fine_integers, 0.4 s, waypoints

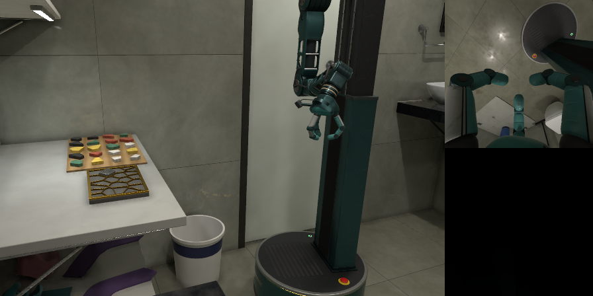R 122 265 128, 0 0 -100, -88 -47 0, 40, tips 0 -28 137, 24 14 137, -24 14 136. Base. Camera 671 1441 470, -15 -94 -29, -99 16 1
12152,26505,12788,26907,-16191,46,3977,0,-2835,13669,2439,1408,13664,-2428,1402,13628,0,0,0

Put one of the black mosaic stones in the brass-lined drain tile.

12148,26549,12808,26889,-16212,21,3970,0,-2832,13655,2483,1418,13690,-2406,1431,13688,6374,602,1916
